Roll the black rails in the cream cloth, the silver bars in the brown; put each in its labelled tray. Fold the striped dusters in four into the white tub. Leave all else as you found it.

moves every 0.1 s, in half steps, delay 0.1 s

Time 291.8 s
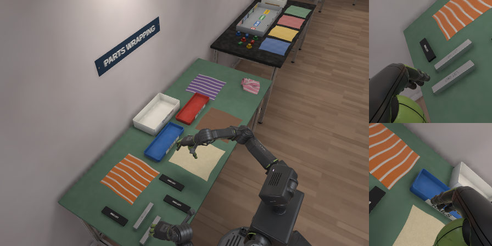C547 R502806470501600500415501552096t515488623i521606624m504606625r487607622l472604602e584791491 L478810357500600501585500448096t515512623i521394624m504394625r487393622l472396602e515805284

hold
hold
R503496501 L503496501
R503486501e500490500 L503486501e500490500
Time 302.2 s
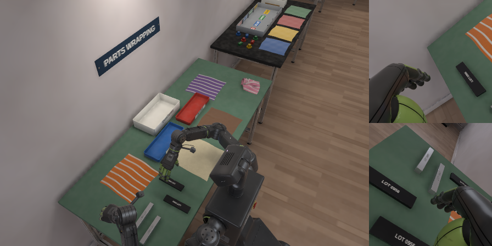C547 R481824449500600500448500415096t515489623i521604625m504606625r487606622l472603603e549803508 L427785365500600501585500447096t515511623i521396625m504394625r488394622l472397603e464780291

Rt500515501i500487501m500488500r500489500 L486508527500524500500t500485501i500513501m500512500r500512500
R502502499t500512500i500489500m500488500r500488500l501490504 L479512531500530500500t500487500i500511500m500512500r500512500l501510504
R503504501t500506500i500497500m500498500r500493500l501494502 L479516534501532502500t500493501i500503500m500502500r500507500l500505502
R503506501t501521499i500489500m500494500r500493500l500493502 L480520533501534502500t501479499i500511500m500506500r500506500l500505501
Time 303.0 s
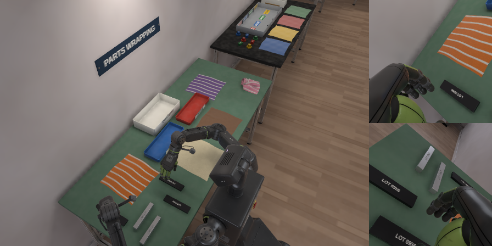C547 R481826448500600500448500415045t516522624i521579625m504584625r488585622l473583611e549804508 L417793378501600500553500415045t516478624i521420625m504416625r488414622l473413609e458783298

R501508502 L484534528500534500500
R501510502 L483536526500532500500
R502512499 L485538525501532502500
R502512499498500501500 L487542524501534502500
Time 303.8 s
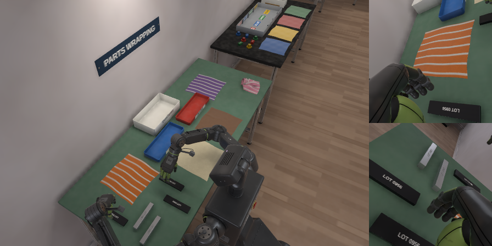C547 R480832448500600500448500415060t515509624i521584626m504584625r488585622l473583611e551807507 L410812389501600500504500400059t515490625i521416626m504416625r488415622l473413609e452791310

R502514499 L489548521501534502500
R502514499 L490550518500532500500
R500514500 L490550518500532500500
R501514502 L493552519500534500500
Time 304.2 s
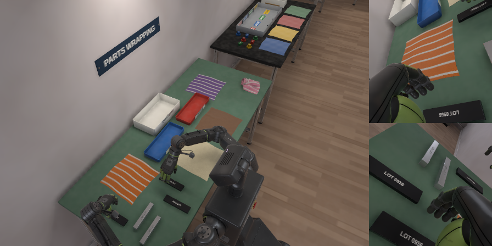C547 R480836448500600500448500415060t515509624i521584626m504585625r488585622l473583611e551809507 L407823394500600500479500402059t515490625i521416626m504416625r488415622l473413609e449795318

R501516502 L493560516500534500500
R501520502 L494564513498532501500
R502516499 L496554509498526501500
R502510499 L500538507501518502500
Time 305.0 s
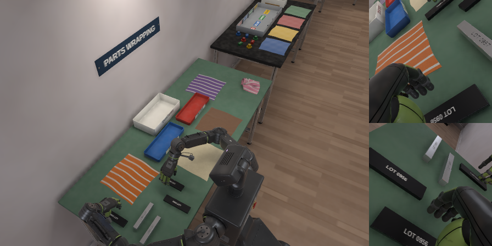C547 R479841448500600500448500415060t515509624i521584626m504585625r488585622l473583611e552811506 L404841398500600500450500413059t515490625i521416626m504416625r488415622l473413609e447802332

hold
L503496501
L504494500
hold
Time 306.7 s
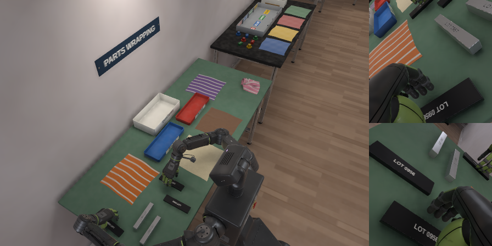C547 R482847449500600500448500415060t515509624i521584626m504585625r488585622l473583611e556814507 L401846385500600500443500418059t515490625i521416626m504416625r488415622l473413609e447802328

hold
hold
L503498501
L503502501
L503504501
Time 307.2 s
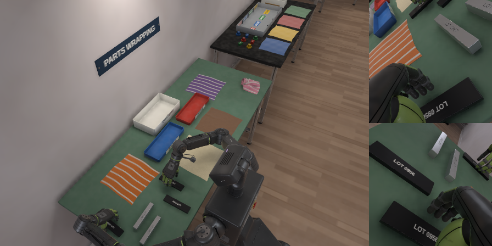C547 R482846449500600500448500415060t515509624i521584626m504585625r488585622l473583611e556814507 L401847385500600500443500418059t515490625i521416626m504416625r488415622l473413609e447802328

L503504501
L503504501
L503504501
L503502501
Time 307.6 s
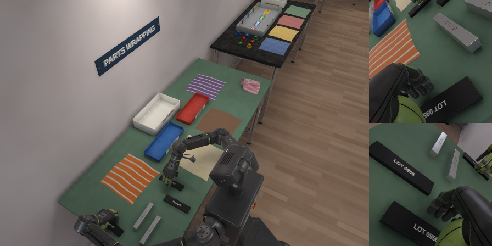C547 R482846449500600500448500415060t515509624i521584626m504585625r488585622l473583611e556814507 L401848385500600500443500418059t515490625i521416626m504416625r488415622l473413609e448803328

L502504499
L502504499
L503504501
L503504501
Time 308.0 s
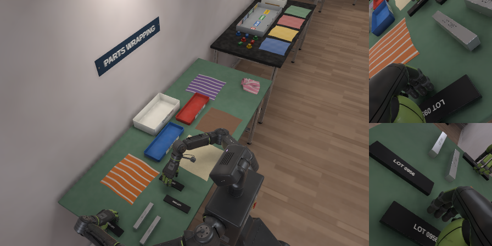C547 R482846449500600500448500415060t515509624i521584626m504585625r488585622l473583611e556814507 L401850385500600500443500418059t515490625i521416626m504416625r488415622l473413609e448803328

L503504501
L504504500
L502496499
L502496499m500499500
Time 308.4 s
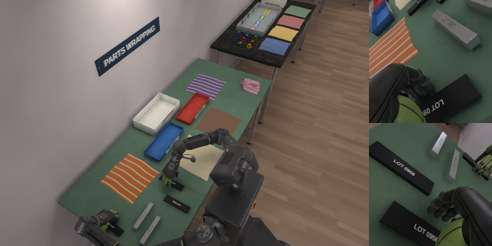C547 R482846449500600500448500415060t515509624i521584626m504585625r488585622l473583611e556814507 L401850385500600500443500418059t515490625i521416625m504416625r488415622l473413609e448804328

hold
hold
hold
hold
hold
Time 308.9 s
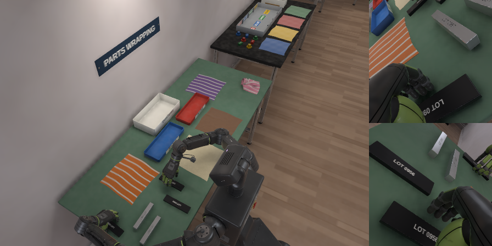C547 R482846449500600500448500415060t515509624i521584626m504585625r488585622l473583611e556814507 L401850385500600500443500418060t515491625i521416626m504415625r488415622l473413609e448804328

R503502501
R503504501
R503506501
R503506501
R502504499
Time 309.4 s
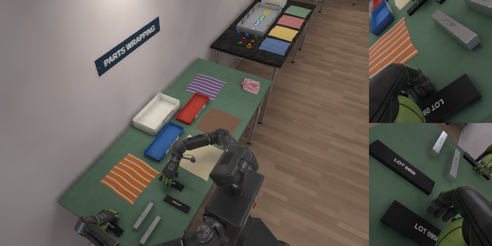C547 R482847449500600500448500415060t515509624i521584626m504585625r488585622l473583611e556814506 L401850385500600500443500418060t515491625i521416626m504415625r488415622l473413609e448804328

R502504499
R502504499
R503504501
R503504501
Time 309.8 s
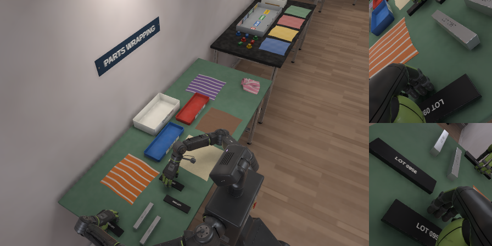C547 R482849449500600500448500415060t515509624i521584626m504585625r488585622l473583611e556815506 L401850385500600500443500418060t515491625i521416626m504415625r488415622l473413609e448804328

R503504501
R501504502
R501504502
R502506499
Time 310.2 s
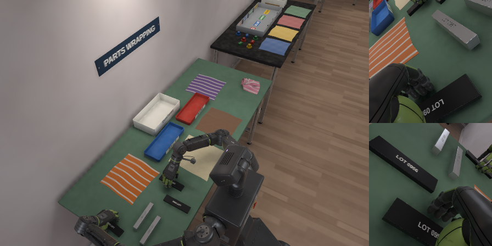C547 R482850449500600500448500415060t515509624i521584626m504585625r488585622l473583611e556815506 L401850385500600500443500418060t515491625i521416626m504415625r488415622l473413609e448804328

R502506499
R503504501
R503504501
R503506501
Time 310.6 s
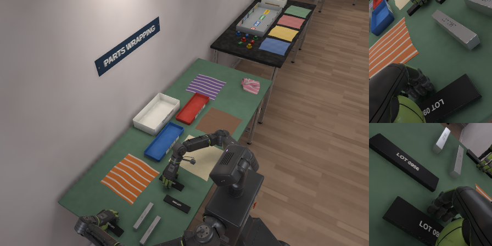C547 R482852449500600500448500415060t515509624i521584626m504585625r488585622l473583611e557816506 L401850385500600500443500418060t515491625i521416626m504415625r488415622l473413609e448804328

R503498501
hold
hold
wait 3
Rt500503500i500498500m500498500r500498500l499505498 Lt500498500i500502500m500502500r500502500l500503500
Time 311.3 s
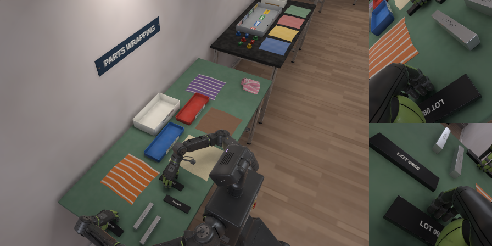C547 R482852449500600500448500415060t515509624i521584626m504585625r488585622l473583611e557816506 L401850385500600500443500418060t515491625i521416626m504415625r488415622l473413609e448804328

Rt500506500i500495500m500495500r500495500l499502498 Lt500496500i500505500m500505500r500505500l500505500
Ll500505500
Rt500505500i500495500m500495500r500495500 Lt500496500i500505500m500505500r500505500l500505500
Rt500504500i500495500m500495500r500495500l500497500 Lt500496500i500505500m500505500r500505500l500505500
Rt500504500i500495500m500495500r500495500l500494500 Lt500496500i500505500m500505500r500505500l500505500
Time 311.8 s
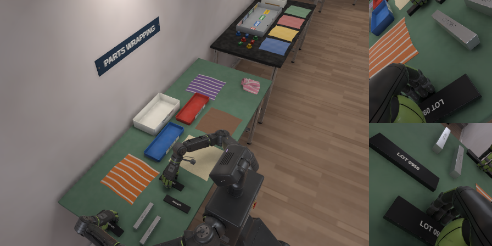C547 R482852449500600500448500415050t515514624i521580626m504580625r488580622l473585609e557816506 L401850385500600500443500418051t515487625i521421626m504420625r488419622l473419609e448804328

Rt500504500i500495500m500495500r500495500 Lt500496500i500505500m500505500r500505500l500505500
Rt500504500i500495500m499500500r500495500l500496500 Lt500496500i500506500m500505500r500505500l500505500
Rt500504500i500494500m500501500r500495500l500495500 Lt500496500i500506500m500505500r500505500l500505500
Rt500504500i500494500r500495500l500495500 Lt500495500i500506500m500505500r500505500l500505500
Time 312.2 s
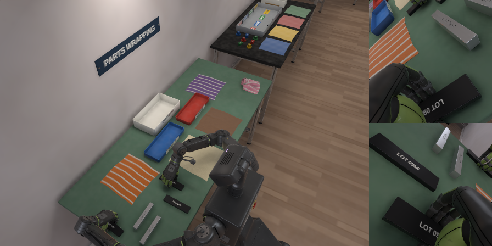C547 R482852449500600500448500415041t515519624i521574626m504575625r488574622l473579609e557816506 L401850385500600500443500418040t515482625i521427626m504427625r488426622l473425609e448804328

Rt501500500i500498500m500499500r500499500l500494500 Lt500498500i500502500m500501500r500507500l500505500
Rt501510498i500494498m500496499r500498499l500495500 Lt501488497i500506498m500502499r500505500
Rt502520495i500490497m500494498r500497499 Lt502478494i500510497m500504498r500503499
Rt502526493i500487497m500493499r500496499 Lt502472492i500513496m500506498r500504499
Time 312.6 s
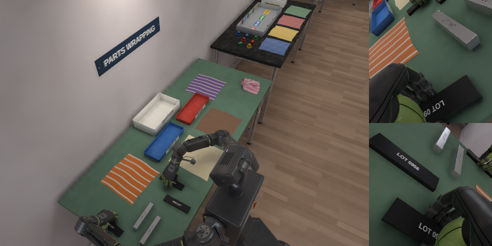C547 R482852449500600500448500415038t515520624i521572626m504575625r488572622l472572609e557816506 L401850385500600500443500418037t515482625i521430626m504429625r487430622l472431609e448804328

Rm500495499 Lt502474493
Rt501525493i499485497m500495499l500498500 Lt501474493i499515496m500507498l500502500
hold
hold
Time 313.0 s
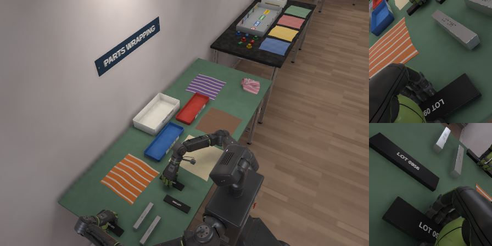C547 R482852449500600500448500415034t515522624i521572625m504572625r487572622l472570609e557816506 L401850385500600500443500418034t516479624i521430625m504430625r487430622l472432609e448804328

R502496499 L503494501
R502492499 L503492501
R502484499 L502484499
R502476499503500501500 L502476499
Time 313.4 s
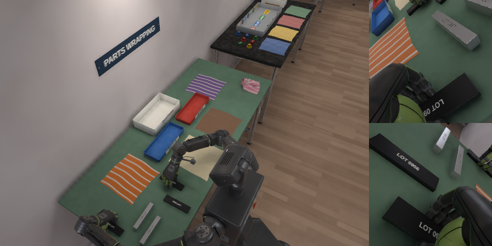C547 R482851449500600500448500415034t515522624i521572626m504572625r487572622l472569609e557816506 L401850385500600500443500418034t516479624i520430625m504430625r487430622l472433609e448803328

R503470501503504501500 L505470501500496500500
R503462501500506500500 L507464503500492500500
R503454505500508500500 L509454506500490500500
R501450506500510500500 L510448508500490500500
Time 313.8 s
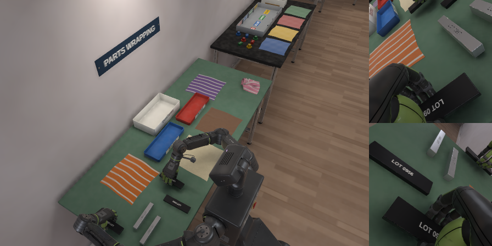C547 R482844449500600500445501416034t515522624i521572626m504572625r487572622l472569609e556814507 L402843385500600500447500416034t516479624i520430625m504430625r487430622l472433609e448802327

R501458506500508500500 L510454508501492502500t500474493r501505498
R501468506500506500500 L509466506
R502482503 L505482504500498500500
R501492502 Lt499474493r500503499
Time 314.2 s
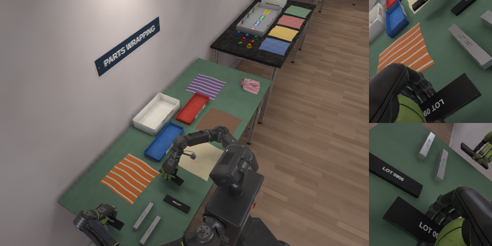C547 R481837450501600501440501420034t515522624i520572626m504572625r487572622l472569609e555810508 L403835386500600500451500413034t516479624i520430625m504430625r488431621l472433609e448799324

L503496501
hold
Rt500524493m501494498
hold
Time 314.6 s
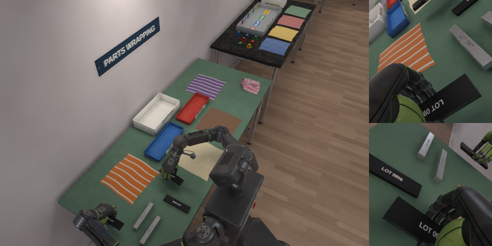C547 R481837451501600501440501420034t515522624i520572626m504572625r487572622l472569609e555809508 L403835386500600500451500413034t515479624i520430625m504430625r487430622l472433609e448799324

hold
L504496500
hold
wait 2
B499498500
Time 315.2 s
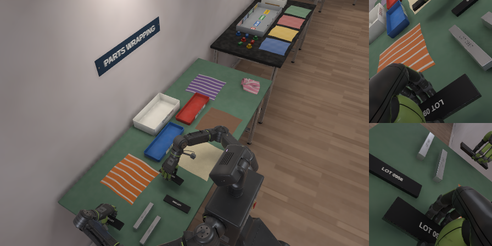C547 R481837450501600501441501420034t515522624i521572626m504572625r487572622l472569609e555810508 L403835386500600500451500413034t515479624i520430625m504430625r487430622l472433609e448799324

B496491500
B491480500
R509496504499500503500 B486470500
B481461500
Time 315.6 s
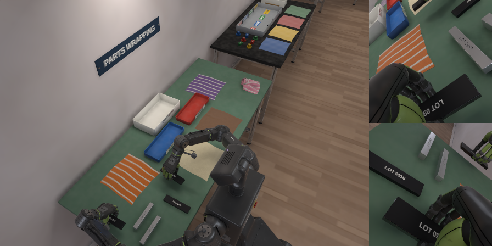C547 R484837452501600501441501420034t515522624i521572626m504572625r487572622l472569609e559809511 L406836388501600500451500413034t515479624i520430625m504430625r487430622l472433609e451799327

B478454499
B476448499
B474444500
B472442500
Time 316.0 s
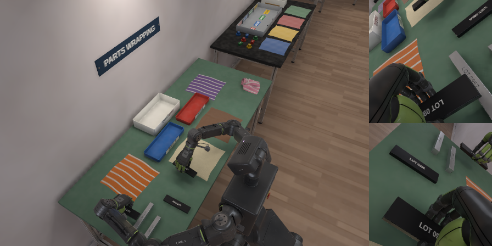C547 R504836465500600500440500420034t515522624i521572626m504572625r487572622l472569609e578810523 L426835401500600500451500413034t515479624i520430625m504430625r487430622l472433609e469799339

B472442500
B473443500
B475447500
B477452499
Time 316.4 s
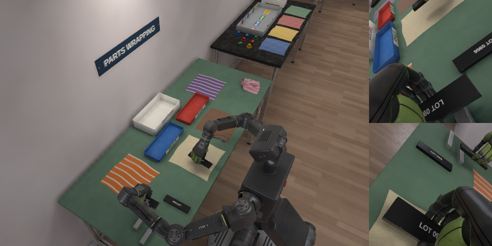C547 R528836481500600500440500420034t515522624i521572626m504572625r487572622l472569609e601810538 L449835417500600500451500413034t515479624i520430625m504430625r487430622l472433609e493799354

B480458499
B484466500
B489476500
B494486500
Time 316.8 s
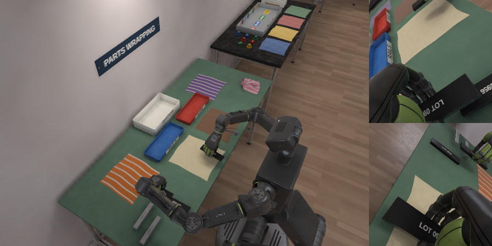C547 R545837493500600500440500420034t515522624i521572626m504572625r487572622l472569609e618810550 L467835429500600500451499413034t515479624i520430625m504430625r487430622l472433609e511799366

hold
hold
hold
hold
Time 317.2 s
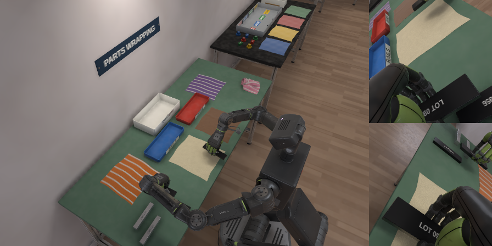C547 R548837495500600500440500420034t515522624i521572626m504572625r487572622l472569609e621810552 L469835431500600500451500413034t515479624i520430625m504430625r487430622l472433609e514799369

hold
hold
hold
hold
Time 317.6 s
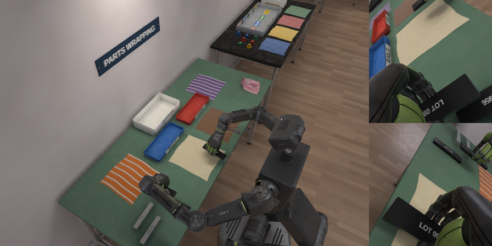C547 R548837494500600500440500420034t515522624i521572626m504572625r487572622l472569609e622810552 L470835431500600500450500413034t515479624i520430625m504430625r487430622l472433609e514799368

hold
hold
R497496502500508500500
R489496505500516500500
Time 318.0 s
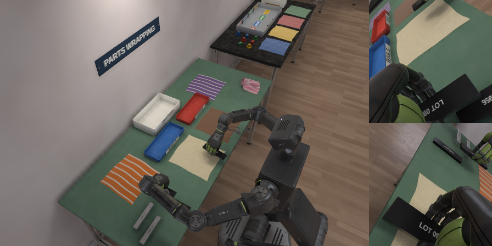C547 R548837494500600500440500420034t515522624i521572626m504572625r487572622l472569609e621810552 L470835431500600500451500413034t514479624i520430625m504430625r487430622l472433609e514799368

R482496504500524500500
R477498505501530502500
R475498506501532502500
R475498506498532501500
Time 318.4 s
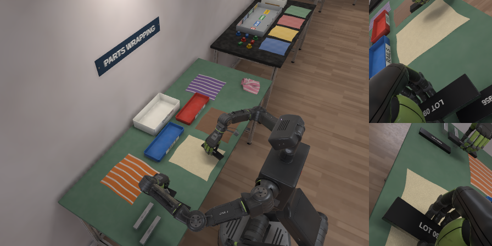C547 R544837495500600501427501431034t515522624i521572626m504572625r487572622l472569609e620810551 L470835431500600500451500413034t514479624i520430625m504430625r487430622l472433609e514799368

R475496506498532501500
R475498506501530502500
R475498506501530502500
R476498507500532500500
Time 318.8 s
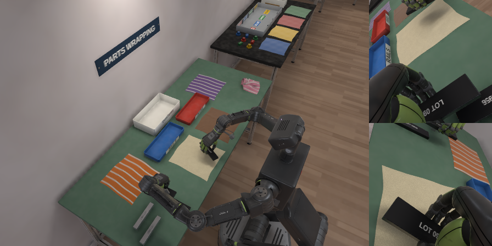C547 R537837497500600500413500451034t515522624i521572626m504572625r487572622l472569609e617810550 L470835431500600500451500413034t515479624i520430625m504430625r487430622l472433609e514799368

R478498506500532500500
R477498505501532502500
R475498506501532502500
R475500506500532500500
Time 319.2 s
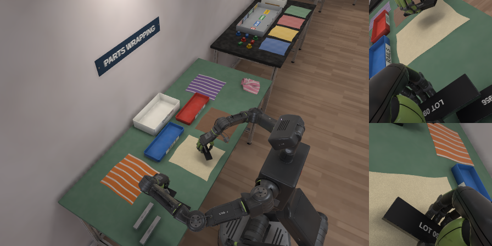C547 R531837498500600500404500473034t515522624i521572626m504572625r487572622l472569609e613810548 L470835431500600500451500413034t514479624i520430625m504430625r487430622l472433609e514799368

R475500506500532500500
R478500506501532502500
R478500506501530502500
R476500507500530500500
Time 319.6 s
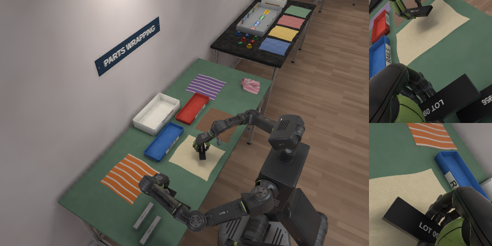C547 R526838499500600500400500498034t515522624i521572626m504572625r487572622l472569609e608811545 L470835431500600500451500413034t514479624i520430625m504430625r487430622l472433609e514799368

R475500506500532500500t499524493i500485496m499494498r501495499
R477502505501532502500
R477508505501532502500
R478518506500532500500
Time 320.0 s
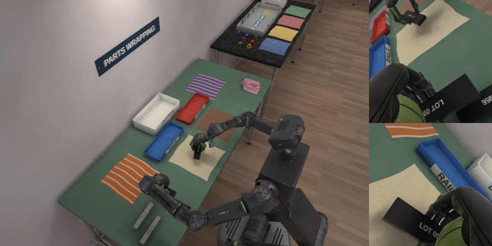C547 R520839500500600500402500522034t514522624i521571625m503572624r488572622l472569609e602812541 L470835431500600500451500413034t514479624i520430625m504430625r487430622l472433609e514799368

R476528507500532500500
R477534505501530502500
R483528503501524502500
R490520504500516500500e487502487
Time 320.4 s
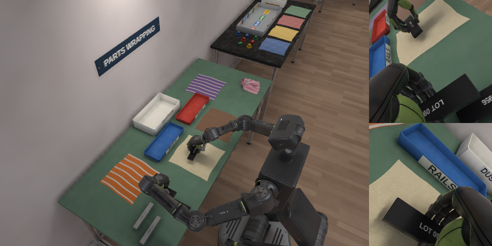C547 R514845502500600500411500545034t514522624i521571625m503572624r488572622l472569609e597815535 L470835431500600500451500413034t514479624i520430625m504430625r487430622l472433609e514799368

R497508502500508500500
hold
hold
Rt501524493
R503500501
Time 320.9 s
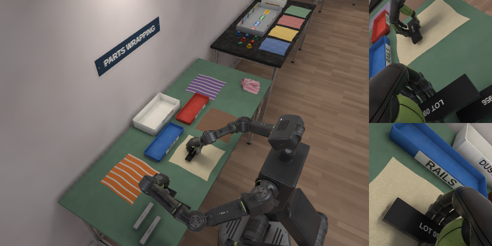C547 R512848502500600500414500552034t514522624i521571625m503572624r488572622l472569609e595815533 L470835431500600500451500413034t514479624i520430625m504430625r487430622l472433609e514799368

R503502501
R503502501
R503502501
R503504501
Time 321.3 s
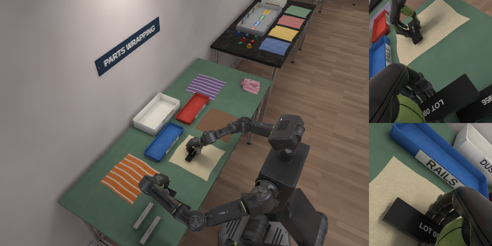C547 R512849502500600500414500552034t514522624i521571625m503572624r488572622l472569609e595816533 L470835431500600500451500413034t514479624i520430625m504430625r487430622l472433609e514799368

R503502501
R503502501
R503502501
R503502501
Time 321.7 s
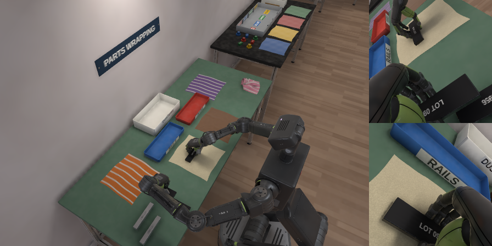C547 R512851502500600500414500552034t514522624i521571625m503572624r488572622l472569609e596816533 L470835431500600500451500413034t514479624i520430625m504430625r487430622l472433609e514799368

R503502501
R503504501
R503504501t502524493
R503496501t503527492i500484496m501493499r500496499l500499500
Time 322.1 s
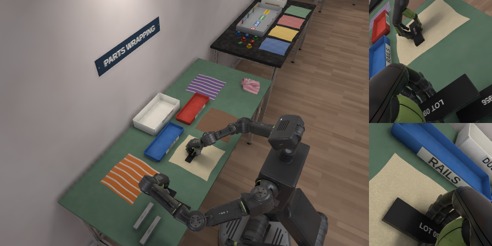C547 R512852502500600500414500552034t514522624i521571625m503572624r488572622l472569609e596817533 L470835431500600500451500413034t514479624i520430625m504430625r487430622l472433609e514799368

hold
hold
hold
hold
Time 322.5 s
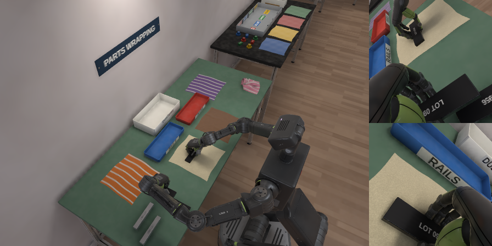C547 R512852502500600500414500552034t515522624i521571625m504572625r488572622l472568609e596817533 L470835431500600500451500413034t514479624i520430625m504430625r487430622l472433609e514799368

Lt499474493i500514497m501506499r501505498
R503498501t502519496i499489498m500496499r500498499
Rt500506499i500497499m500499499r500499500
Rt500499500i500501500m500501500r500501500l500501500 Lr501504499
Rt500497500i500503500m500503500r500504500l500504500
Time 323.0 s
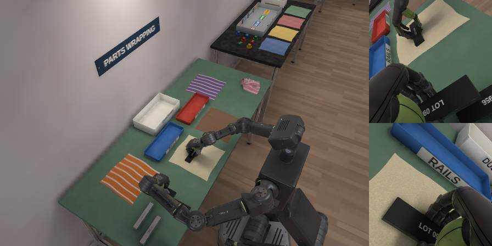C547 R512852502500600500414500551036t515521624i521572625m504572625r487572622l472568609e596817533 L470835431500600500451500413034t514479624i521430626m504429625r488429621l472433609e514799368

Rt500495500i500505500m500505500r500506500l500507500
Rt500493500i500507500m500507500r500507500l500512500
Rt500495500i500505500m500504500r500504500
Rt500498500i500502500 Lt501475493m500507498r500504499
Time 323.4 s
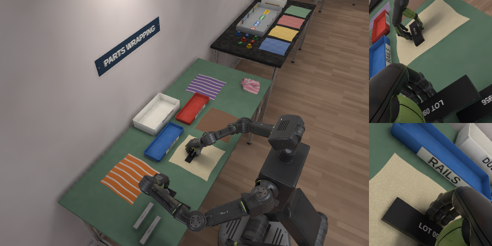C547 R512852502500600500414500552048t515515624i521578625m504578625r487578622l472577609e596817533 L470835431500600500451500413034t513479624i521430626m504429626r488429621l472433609e514799368

hold
Rt500501500
hold
Lt502475493
hold
R504496500
R504484500 L503496501500498500500
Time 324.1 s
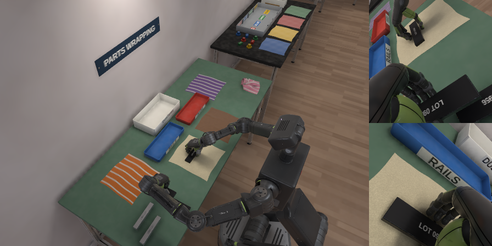C547 R512852502500600500414500552049t515515624i521579626m504579625r487579622l472581609e596817533 L470835431500600500451500413034t514479624i521430626m504429626r488429621l472433609e514799368

R503472501 L504494502
R503462501 L507494503500496500500
R505456501 L508494505501492502500
R507460507501496502500 L510494508501484502500t503475493
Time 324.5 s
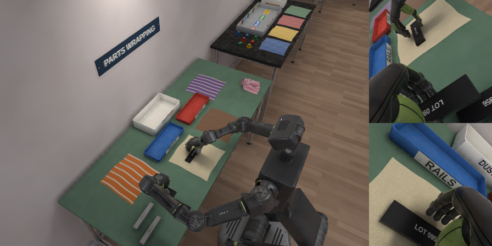C547 R512847502500600500414500552049t515515624i521579626m504579625r487579622l472581609e595815533 L470835431500600500452500412034t514479624i521430626m504429626r488429621l472433609e514799368

R512468516500492500500 L513494513500478500500
R521474534500488500500 L519496524500472500500
R531476554500486500500 L523494530498468501500
R537476569500486500500 L528494539498468501500
